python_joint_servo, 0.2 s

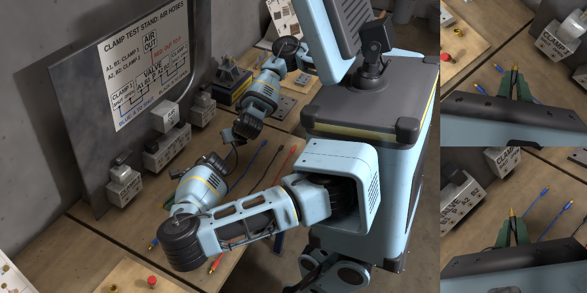R joints 100 12 -113 107 51 -97 -43, 455 -91 137, 53 -38 -76, -58 -82 0, 14. L joints 84 50 -97 124 29 -94 -69, 458 277 138, 56 35 -75, 53 -85 0, 14. Torso joints 498. Base. Camera -71 878 1082, 38 -64 -67, -86 -51 1
right.servo_j([1.741, 0.216, -1.980, 1.874, 0.889, -1.699, -0.754])
right.gripper.move(0.014)
left.servo_j([1.466, 0.876, -1.696, 2.156, 0.513, -1.633, -1.208])
left.gripper.move(0.014)
torso.move(0.498)
base.move(0.000, 0.000, 0.000)

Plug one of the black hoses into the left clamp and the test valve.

right.servo_j([1.739, 0.158, -1.997, 1.806, 0.834, -1.598, -0.874])
right.gripper.move(0.000)
left.servo_j([1.490, 0.892, -1.743, 2.135, 0.472, -1.474, -1.318])
left.gripper.move(0.000)
